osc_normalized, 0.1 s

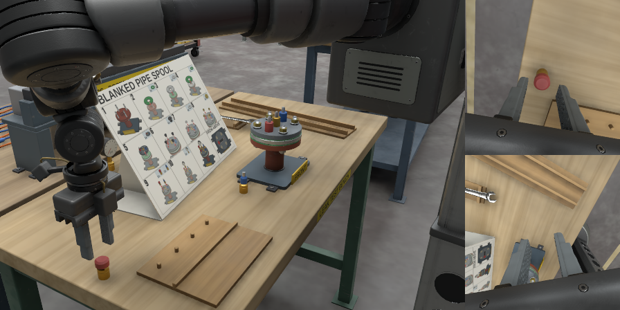R 426 -329 318, 0 0 -100, -75 -66 0, 32. L 390 488 70, 0 0 -100, 16 -99 0, 39. Base. Camera -185 849 541, 55 -72 -42, -79 -61 0

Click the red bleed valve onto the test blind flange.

[0.000, 0.000, 0.000, 0.000, 0.000, 0.000, 0.41, -0.006, -0.001, -0.026, 0.000, 0.000, 0.000, 0.28, 0.000, 0.000, 0.000]
